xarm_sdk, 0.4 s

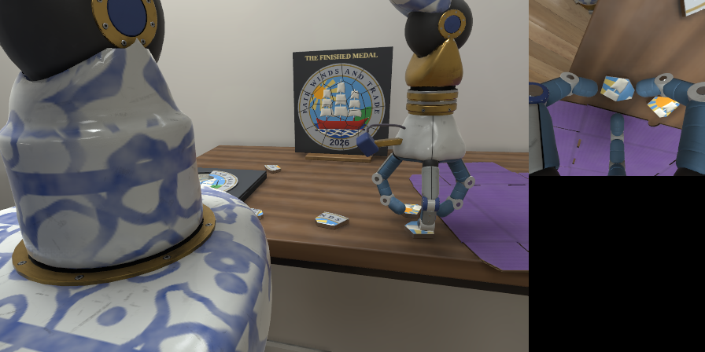R 344 -265 22, -1 0 -100, 100 3 -1, 48, tips 0 -32 133, 28 16 133, -27 16 133. Base. Camera -176 -211 246, 90 31 -30, 31 -95 -5
arm.set_servo_cartesian([344.0, -265.1, 22.2, -179.3, 0.0, 91.6])
arm.set_gripper_position(289)
arm.move_thumb(0.0, -32.3, 133.1)
arm.move_index(27.9, 16.0, 133.0)
arm.move_middle(-27.4, 16.4, 133.0)
base.move(0.0, 0.0, 0.0)

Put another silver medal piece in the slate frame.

arm.set_servo_cartesian([343.2, -263.6, 2.3, -179.3, 0.0, 95.0])
arm.set_gripper_position(287)
arm.move_thumb(0.0, -32.4, 133.0)
arm.move_index(27.8, 16.0, 133.1)
arm.move_middle(-27.3, 16.4, 133.1)
base.move(0.1, 0.0, 0.0)
